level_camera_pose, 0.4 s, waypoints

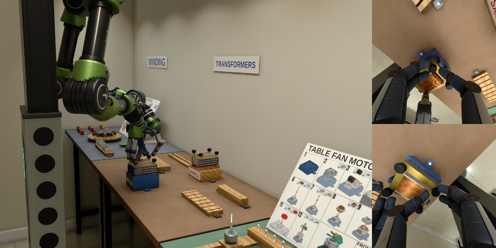R -193 387 1403, -5 100 1, -35 -1 -94, 17, tips 0 -18 145, 12 17 147, -12 17 147. L -148 386 1494, -2 100 -5, 95 1 -32, 17, tips 0 18 145, 12 -17 146, -12 -16 146. Base. Camera 1340, 0 17 98, 100 -2 0
R452597601495600501465499406017t500500500i500500500m500500500 L463597623498600495595501468017t500500500i500500500m500500500 B500500500

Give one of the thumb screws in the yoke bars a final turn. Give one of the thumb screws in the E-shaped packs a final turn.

R452598601495600501465499406007t500505500i500494500m500495500 L463598623498600495595501468009t500496500i500504500m500504500
